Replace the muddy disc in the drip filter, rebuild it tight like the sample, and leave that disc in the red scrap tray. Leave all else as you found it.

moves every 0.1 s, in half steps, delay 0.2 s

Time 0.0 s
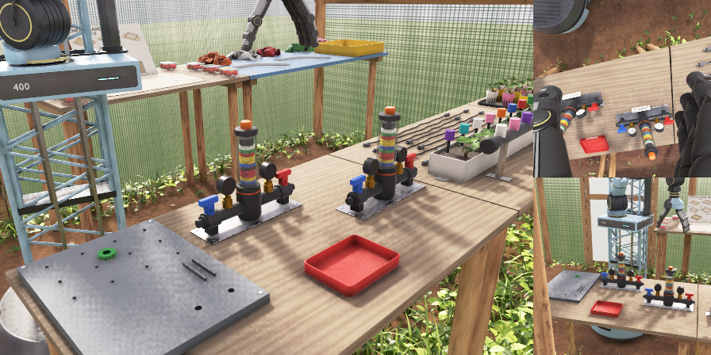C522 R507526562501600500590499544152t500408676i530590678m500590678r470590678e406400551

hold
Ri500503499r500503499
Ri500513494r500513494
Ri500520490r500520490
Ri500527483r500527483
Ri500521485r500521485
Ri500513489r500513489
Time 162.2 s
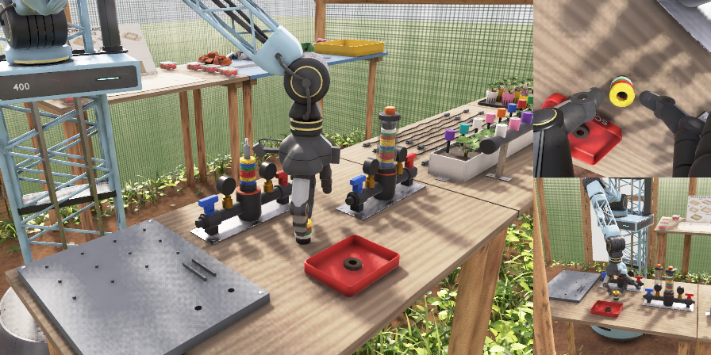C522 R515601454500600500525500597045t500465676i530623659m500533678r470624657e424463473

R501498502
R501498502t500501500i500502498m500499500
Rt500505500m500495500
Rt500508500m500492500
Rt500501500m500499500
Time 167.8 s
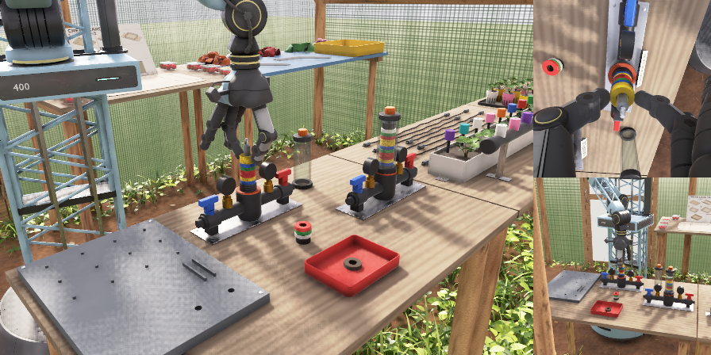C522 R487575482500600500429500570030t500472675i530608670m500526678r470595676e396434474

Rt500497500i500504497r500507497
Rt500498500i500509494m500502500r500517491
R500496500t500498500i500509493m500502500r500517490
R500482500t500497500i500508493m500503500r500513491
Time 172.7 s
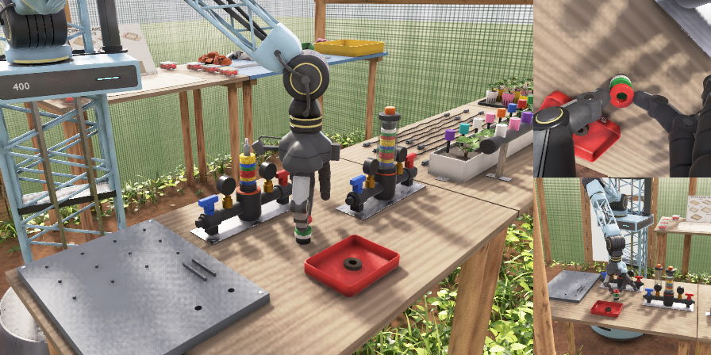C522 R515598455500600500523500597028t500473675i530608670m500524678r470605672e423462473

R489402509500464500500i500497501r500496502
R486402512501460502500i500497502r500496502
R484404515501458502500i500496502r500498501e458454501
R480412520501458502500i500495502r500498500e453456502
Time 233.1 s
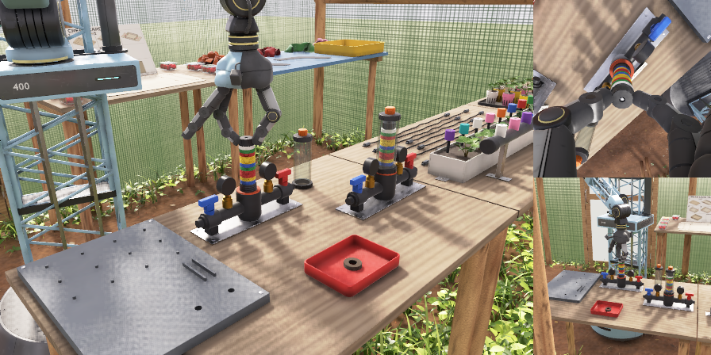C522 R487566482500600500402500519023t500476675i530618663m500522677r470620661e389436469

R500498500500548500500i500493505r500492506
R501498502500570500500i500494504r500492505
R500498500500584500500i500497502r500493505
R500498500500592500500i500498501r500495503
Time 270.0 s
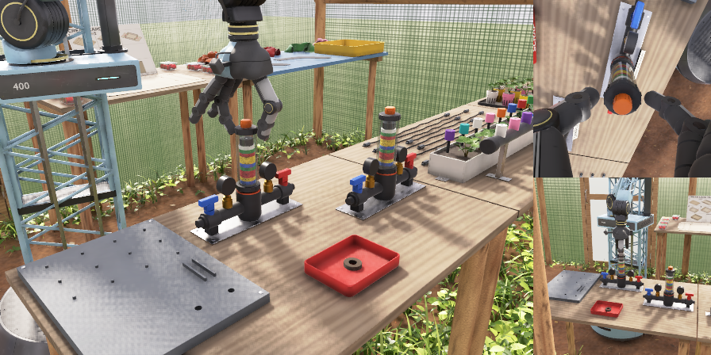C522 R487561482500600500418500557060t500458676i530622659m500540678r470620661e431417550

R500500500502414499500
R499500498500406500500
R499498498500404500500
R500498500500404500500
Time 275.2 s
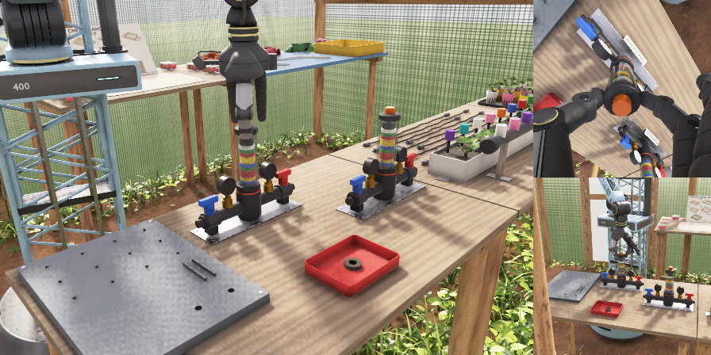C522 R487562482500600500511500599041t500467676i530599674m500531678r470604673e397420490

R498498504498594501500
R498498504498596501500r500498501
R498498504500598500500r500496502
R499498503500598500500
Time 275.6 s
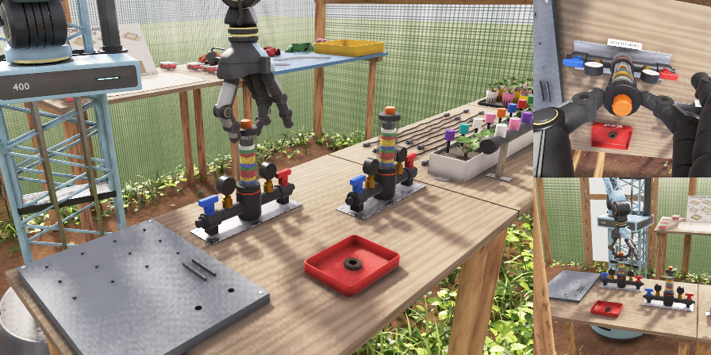C522 R487562482500600500574500567041t500467676i530595676m500531678r470601674e402416499

R499498503500598500500
R501498504500600500500
R501498504498600501500r500498501
R501498504498598501500
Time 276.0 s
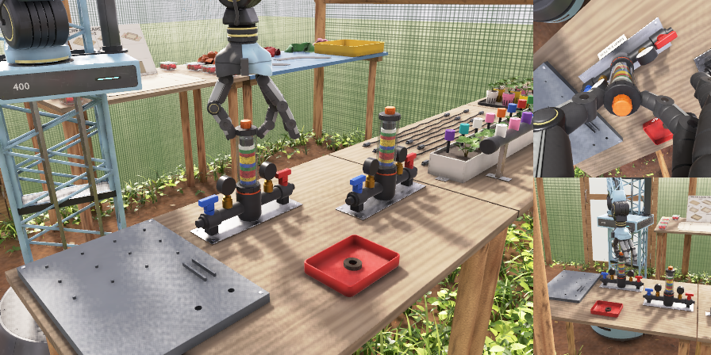C522 R487562482501600500600499498041t500467676i530594676m500531678r470598675e406413507

R501498504500598500500
R502498503500598500500
R502498503500598500500
R502498503500600500500
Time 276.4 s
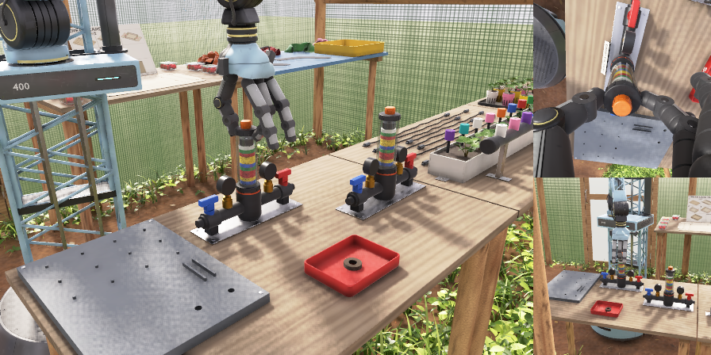C522 R486562482500600500571500430041t500467676i530594676m500531678r470597676e411412516

R502498503500600500500
R502498503500598500500
R502498503500598500500
R504496502500598500500
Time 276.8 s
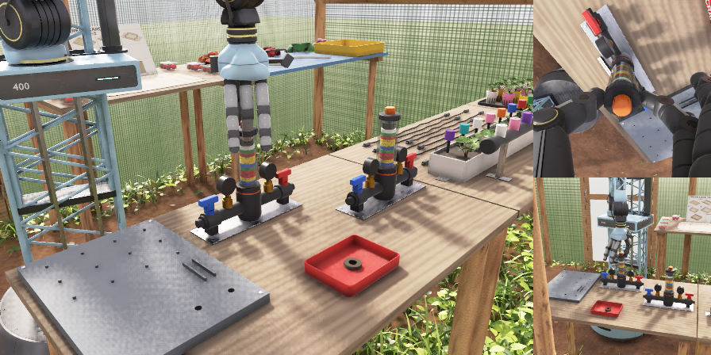C522 R486562482500600500503500400041t500467676i530594676m500531678r470596676e416411524

R504496502500588500500
R503496501500574500500
R503496501500552500500
R503496501500534500500
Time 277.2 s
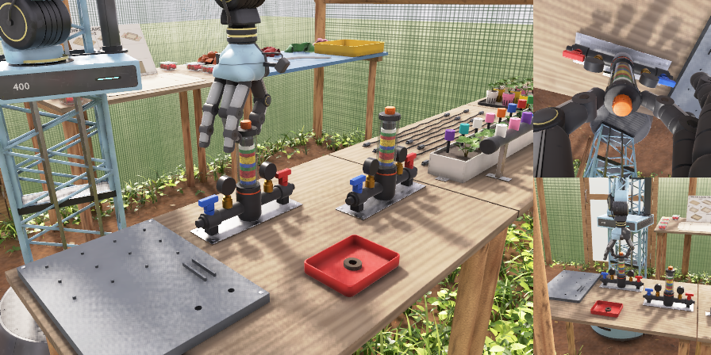C522 R486562482500600500438500422041t500467676i530594676m500531678r470596676e420412532

R503496501500526500500
R503496501500526500500
R503496501500526500500
R503496501500524500500
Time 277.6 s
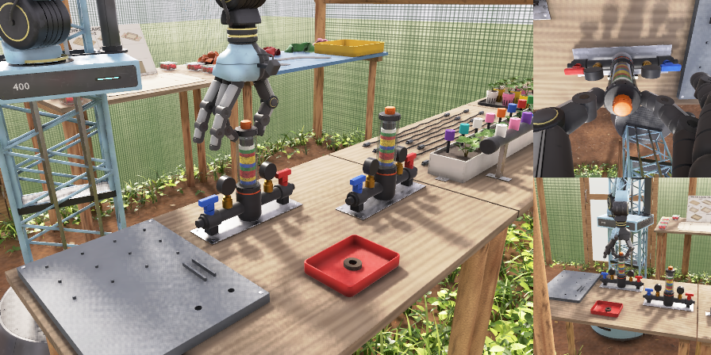C522 R486563482500600500419500442041t500467676i530594676m500531678r470596676e423413535

R503496501500524500500
R503496501500524500500
R502496499500526500500
R502496499500526500500
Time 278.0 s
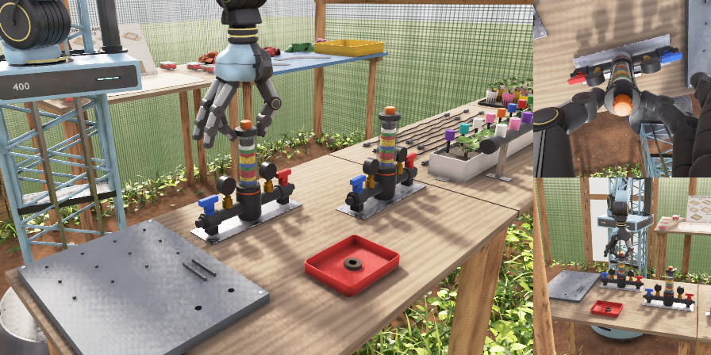C522 R486563482500600500409500459041t500467675i530594676m500531678r470596676e424413538

R501496502500526500500
R500496500499526498500
R500496500499526498500
R500496500500526500500
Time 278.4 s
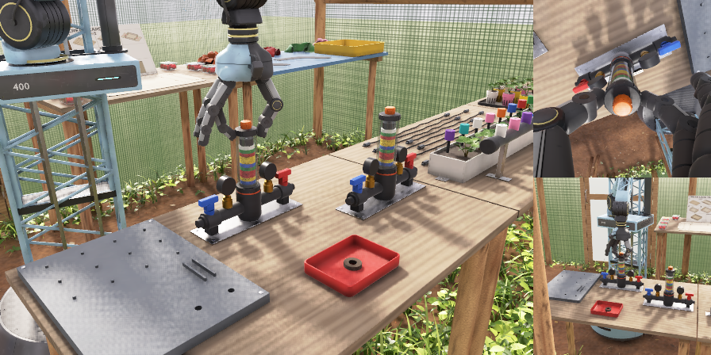C522 R486563482500600500403500477041t500467676i530594676m500531678r470596676e426414540

R502496499500520500500
R500500500500492500500
R498500501
hold
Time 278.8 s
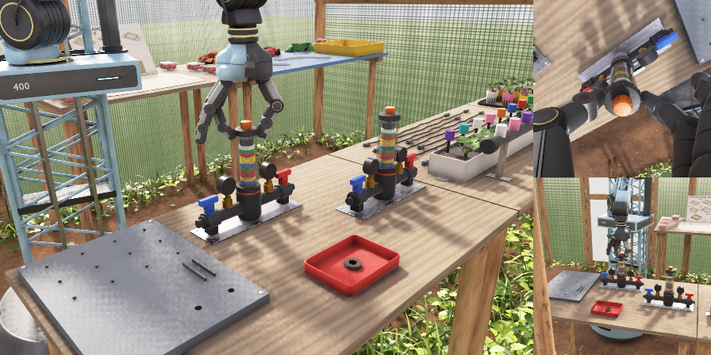C522 R486563482500600500401500489041t500467675i530594676m500531678r470596676e427414542

hold
hold
Rt500515496m500476493
Rt500501500m500498500
Rt500499500m500501500
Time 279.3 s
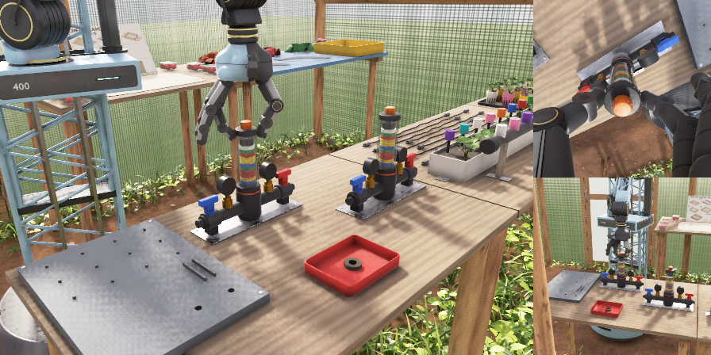C522 R486563482500600500401500485042t500466676i530594676m500532678r470596676e426414541

hold
Rt500500499
Rt500499500m500500499
Rt500497500m500503500
Rt500496500m500504500
Rm500503500
Rt500499500i500511494r500511494
R500492500t500497500i500517491m500503500r500517490
R500480500t500494500i500517490m500506500r500520487
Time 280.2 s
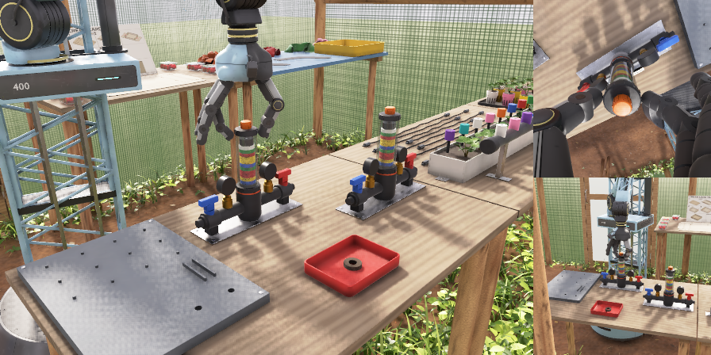C522 R486563482500600500401500485052t500461676i530594676m500537678r470596676e426414541

R500462500t500491500i500516489m500509500r500515490
R500442500t500489500i500514490m500510500r500512491
R500428500t500488500i500511492m500511500r500507494
R498420501t500489500i500506495m500510500r500504496
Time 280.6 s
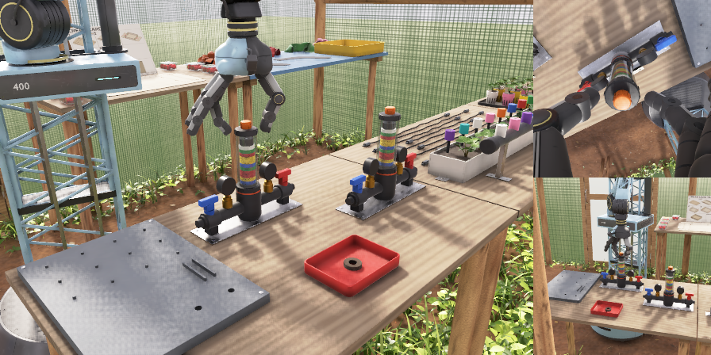C522 R486558482500600500401500485062t500457676i530613666m500542678r470617664e424412542

R498420501r500503498
R500422500r500503497
R499432498i500503497r500503497
R499452498
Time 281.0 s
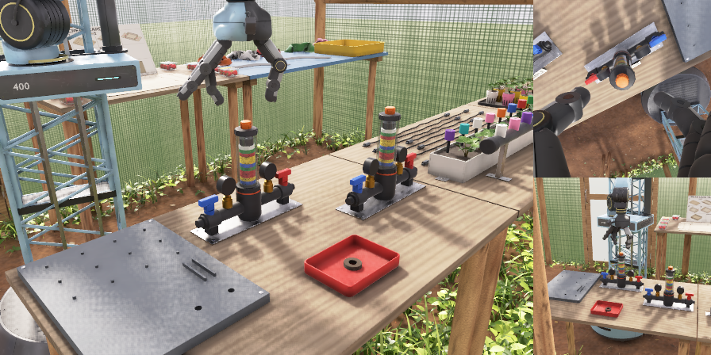C522 R486544482500600500401500485084t500445676i530623659m500553678r470621660e416406546

R500472500
Ri500504496
R500498500
hold
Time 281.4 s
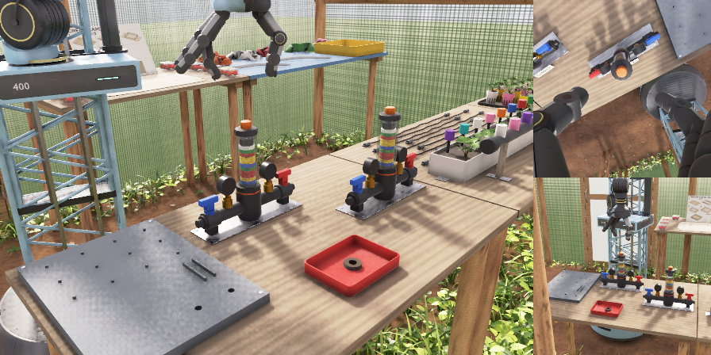C522 R486530482500600500401500485089t500443676i530622660m500555678r470624657e411402547

R500500500
hold
hold
hold
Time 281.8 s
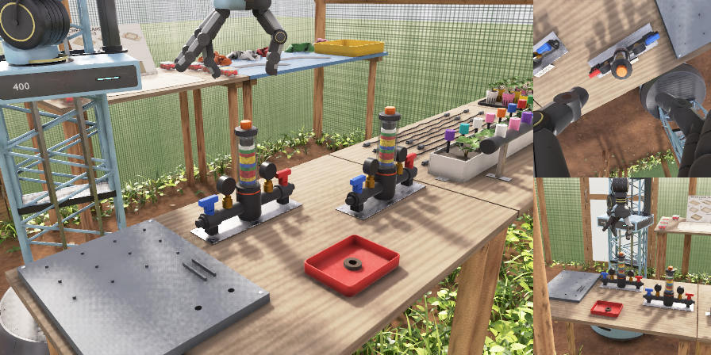C522 R486530482500600500401500485089t500443676i530622659m500555678r470624657e411402547

hold
hold
hold
hold
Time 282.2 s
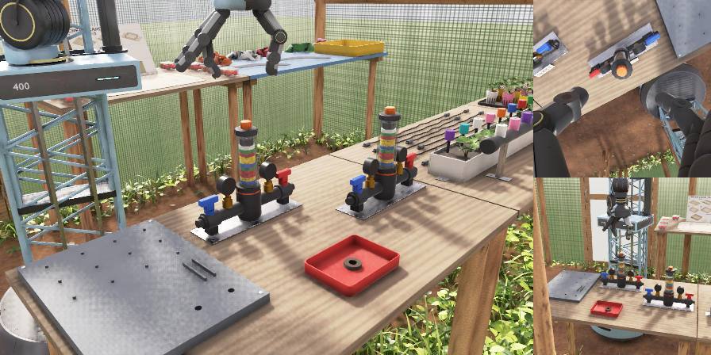C522 R486530482500600500401500485089t500443676i530622659m500555678r470624657e411402547

done
